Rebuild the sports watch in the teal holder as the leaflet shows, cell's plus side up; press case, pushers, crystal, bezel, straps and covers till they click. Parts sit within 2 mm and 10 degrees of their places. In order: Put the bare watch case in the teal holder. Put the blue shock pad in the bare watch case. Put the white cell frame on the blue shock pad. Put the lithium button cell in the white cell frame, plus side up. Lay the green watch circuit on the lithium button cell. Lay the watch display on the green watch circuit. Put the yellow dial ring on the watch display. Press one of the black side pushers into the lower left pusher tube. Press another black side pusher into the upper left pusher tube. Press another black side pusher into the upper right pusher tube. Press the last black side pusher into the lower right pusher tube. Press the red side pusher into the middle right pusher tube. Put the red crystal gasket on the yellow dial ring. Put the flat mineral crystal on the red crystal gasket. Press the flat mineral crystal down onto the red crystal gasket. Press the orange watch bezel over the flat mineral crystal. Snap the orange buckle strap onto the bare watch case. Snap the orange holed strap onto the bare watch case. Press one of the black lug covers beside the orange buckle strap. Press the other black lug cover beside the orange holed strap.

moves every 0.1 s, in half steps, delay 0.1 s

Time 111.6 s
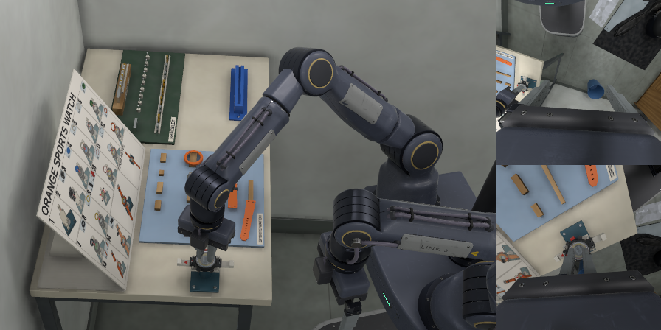C549 R496826470500600500592500461014e544738524 L552767409500600500525500403110e630712403

R489478597500514500500
R485488616500518500519
R485496623500522500500
R485498623500524500535
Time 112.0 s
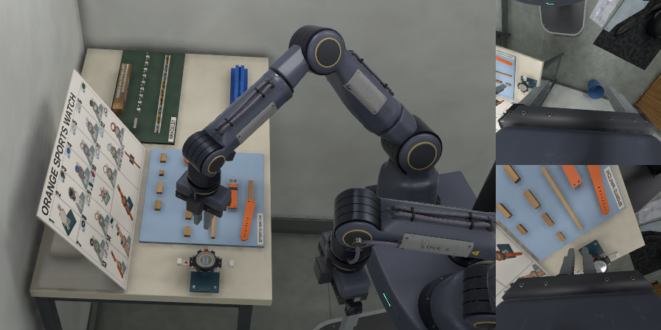C549 R493822491500600500587500451021e549734535 L552767410500600500525500403110e630712403

R485502623500524500500
R485508623500524500513
R485512628500524500500
R485516621500524500500
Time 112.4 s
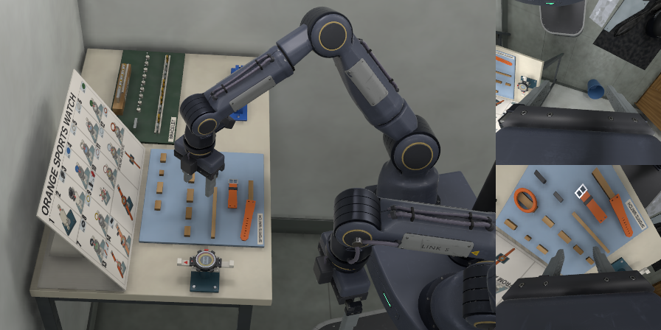C549 R489824518500600500577500436055e554731547 L552767410500600500525500403110e630712403

R485522623500524500500
R486528615500520500500
R488534594502516501500e492524536
R492538575502512501500
